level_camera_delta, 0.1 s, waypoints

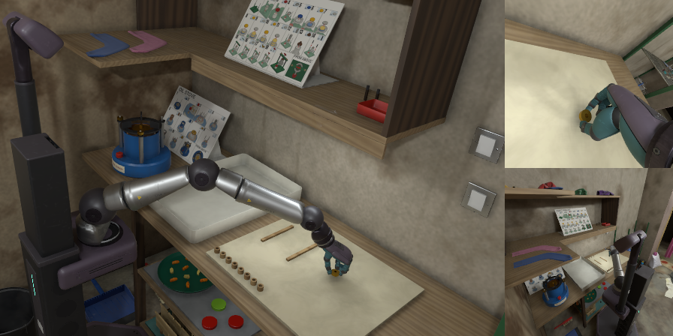R 363 973 1169, 0 100 0, 100 0 -6, 10, tips 15 28 124, 15 64 125, 6 44 68, -10 40 61, -21 40 55. Base. Camera 1008, 4 46 88, 100 -9 0

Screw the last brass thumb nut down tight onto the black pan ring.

R440480570500500500490t501511497i501489497m500500496r500501496l500500497 B500500500
